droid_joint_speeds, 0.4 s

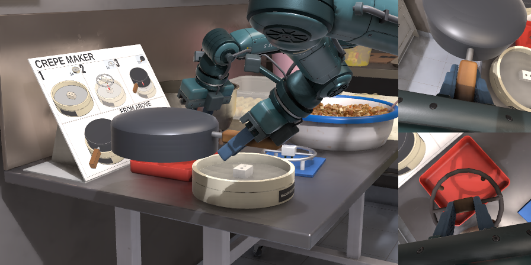R joints 92 27 -98 73 -114 80 -94, 638 -212 874, 38 -27 -88, -59 -81 -1, 31. L joints 110 35 -118 133 40 -72 104, 459 94 913, 74 -10 -67, -14 -99 0, 24. Torso joints 311. Base. Camera 179 1005 1171, 34 -91 -23, -94 -35 0

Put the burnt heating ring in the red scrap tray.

[-0.01, -0.04, 0.00, -0.13, 0.00, -0.02, -0.02, 1.00, 0.00, 0.00, 0.00, 0.00, 0.00, 0.00, 0.00, 1.00, 0.000, 0.000, 0.000, 0.000]
